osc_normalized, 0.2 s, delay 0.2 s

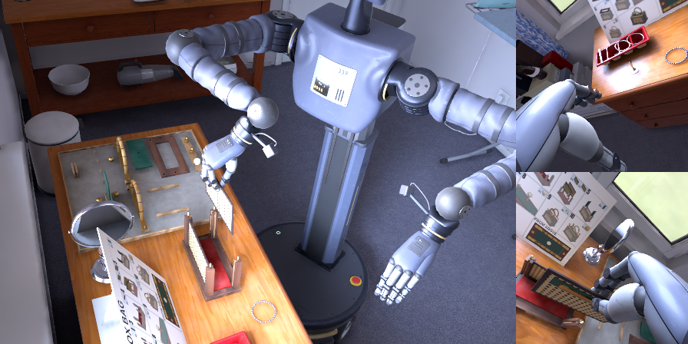R 539 -53 275, -2 -3 -100, 86 -51 0, 0, tips 15 38 124, 24 52 125, 7 53 125, -10 42 58, -22 41 53. L 461 419 223, 0 0 -100, -99 17 0, 96, tips 15 12 123, 21 -106 124, 4 -106 125, -13 -107 122, -28 -104 102. Base. Camera 1311 552 1202, -63 -40 -67, -60 79 9

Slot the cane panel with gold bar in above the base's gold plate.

[0.023, 0.035, -0.078, 0.000, 0.000, 0.000, 1.00, 0.007, 0.001, 0.000, 0.000, 0.000, 0.000, 0.000, 0.000, 0.000, 0.000, 0.000, 0.000, 0.000, 0.000, 0.000, 0.000, 0.000, 0.000, 0.000, 0.000, 0.000, -1.00, 0.000, 0.000, 0.000, 0.000, 0.000, 0.000, 0.000, 0.000, 0.000, 0.000, 0.000, 0.000, 0.000, 0.000, 0.000, 0.000, 0.000, 0.000]
